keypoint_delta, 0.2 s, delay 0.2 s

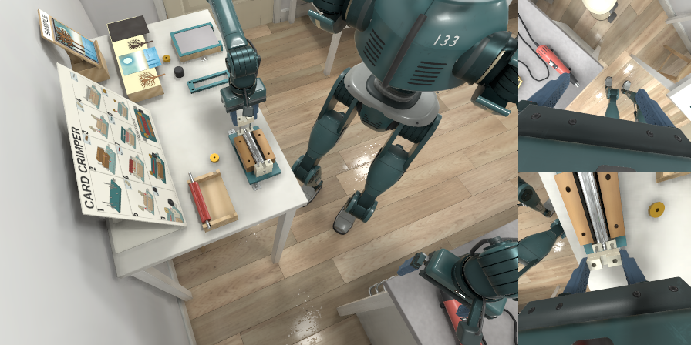R -35 735 552, 0 100 0, -92 0 -38, 50. L 335 630 74, 0 100 0, -79 0 61, 110. Base. Camera 832, 1 89 46, 100 -1 0

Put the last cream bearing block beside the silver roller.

R500509500491500496509500503 L500500500
